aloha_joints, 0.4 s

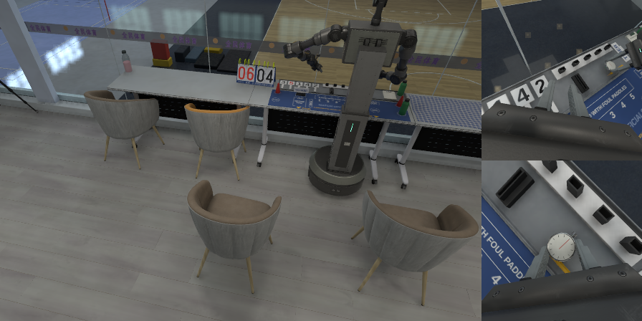R joints 16 12 -50 80 -36 -49 28, 414 -16 799, 21 36 -91, 86 -51 0, 51. L joints 5 65 -45 114 -18 -17 52, 420 312 960, 52 -47 -71, -67 -75 0, 27. Torso joints 944. Base. Camera -2401 427 2269, 72 17 -67, 22 -97 0
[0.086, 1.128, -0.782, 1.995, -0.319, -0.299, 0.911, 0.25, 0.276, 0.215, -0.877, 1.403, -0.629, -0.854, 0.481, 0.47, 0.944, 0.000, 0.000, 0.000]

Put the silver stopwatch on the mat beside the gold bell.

[0.086, 1.129, -0.781, 1.995, -0.319, -0.297, 0.911, 0.25, 0.116, 0.449, -0.905, 1.687, -0.631, -0.821, 0.480, 0.36, 0.944, 0.000, 0.000, 0.000]
